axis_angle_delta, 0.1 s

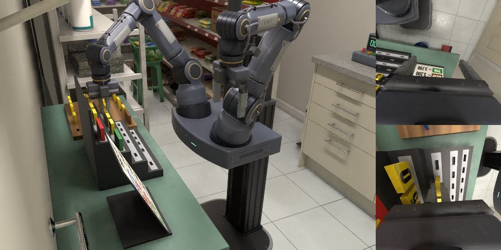R 469 -121 172, 0 0 -100, -99 11 0, 11. L 241 361 331, 0 0 -100, 0 100 0, 110. Base. Camera 788 1098 724, -44 -78 -45, -87 49 0

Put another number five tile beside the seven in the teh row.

right position: -0.1 -0.1 -0.3; gripper: 2.6
left rotation: 0.98 -0.22 0.00 0.1
base: 0.0 0.0 0.0
